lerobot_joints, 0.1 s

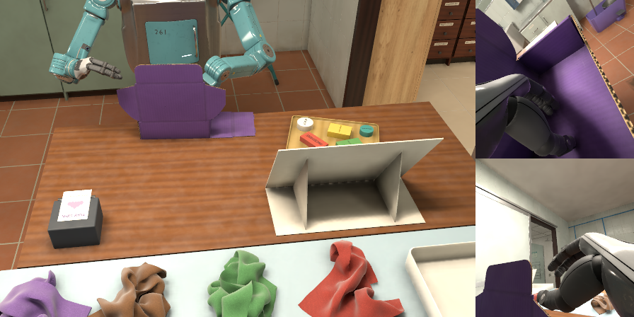R joints 38 30 -4 101 97 -42 -4, 589 -173 1092, 27 92 -30, 74 0 67, 34, tips 15 22 124, 21 71 125, 4 72 125. L joints 61 18 -46 85 66 -77 -29, 541 38 858, 1 0 -100, -26 97 0, 49, tips 16 -16 125, 21 -80 126, 4 -80 125. Torso joints 249. Base. Camera 1976 26 1866, -77 10 -63, 13 99 0
{"right_j1.pos": 37.9, "right_j2.pos": 29.7, "right_j3.pos": -4.0, "right_j4.pos": 101.4, "right_j5.pos": 97.0, "right_j6.pos": -42.4, "right_j7.pos": -3.6, "right_grip.pos": 36, "right_thumb_x.pos": 15.1, "right_thumb_y.pos": 22.3, "right_thumb_z.pos": 124.3, "right_index_x.pos": 21.2, "right_index_y.pos": 71.5, "right_index_z.pos": 125.1, "right_middle_x.pos": 4.5, "right_middle_y.pos": 71.6, "right_middle_z.pos": 125.2, "left_j1.pos": 60.7, "left_j2.pos": 18.4, "left_j3.pos": -46.3, "left_j4.pos": 85.3, "left_j5.pos": 65.9, "left_j6.pos": -77.2, "left_j7.pos": -29.5, "left_grip.pos": 51, "left_thumb_x.pos": 16.0, "left_thumb_y.pos": -15.8, "left_thumb_z.pos": 124.7, "left_index_x.pos": 20.5, "left_index_y.pos": -79.7, "left_index_z.pos": 125.5, "left_middle_x.pos": 4.2, "left_middle_y.pos": -79.6, "left_middle_z.pos": 125.1, "t1.pos": 248.7, "forward.pos": 0.0, "left.pos": 0.0, "turn_left.pos": 0.0}

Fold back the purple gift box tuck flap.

{"right_j1.pos": 37.6, "right_j2.pos": 27.8, "right_j3.pos": -6.9, "right_j4.pos": 104.0, "right_j5.pos": 88.1, "right_j6.pos": -34.6, "right_j7.pos": 8.2, "right_grip.pos": 36, "right_thumb_x.pos": 15.1, "right_thumb_y.pos": 21.9, "right_thumb_z.pos": 124.4, "right_index_x.pos": 21.2, "right_index_y.pos": 71.5, "right_index_z.pos": 125.1, "right_middle_x.pos": 4.5, "right_middle_y.pos": 71.6, "right_middle_z.pos": 125.1, "left_j1.pos": 59.8, "left_j2.pos": 18.7, "left_j3.pos": -46.5, "left_j4.pos": 84.6, "left_j5.pos": 65.6, "left_j6.pos": -76.3, "left_j7.pos": -30.7, "left_grip.pos": 63, "left_thumb_x.pos": 10.0, "left_thumb_y.pos": -4.8, "left_thumb_z.pos": 123.7, "left_index_x.pos": 20.4, "left_index_y.pos": -83.2, "left_index_z.pos": 126.0, "left_middle_x.pos": 4.1, "left_middle_y.pos": -79.7, "left_middle_z.pos": 125.2, "t1.pos": 248.1, "forward.pos": 0.0, "left.pos": 0.0, "turn_left.pos": 0.0}
